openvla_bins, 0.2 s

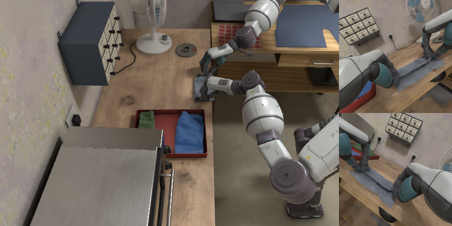R 194 -208 1543, -36 75 55, -92 -17 -37, 0, tips 21 53 151, 30 68 154, 6 65 152. L 179 -84 1426, -31 44 84, 89 44 10, 0, tips 22 -49 154, 29 -66 155, 6 -60 154. Base. Camera 1855, -4 -67 -74

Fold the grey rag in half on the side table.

128 130 130 128 128 128 0 128 128 128 128 128 128 128 128 128 128 130 130 128 128 128 0 128 128 128 128 128 128 128 128 128 128 128 128
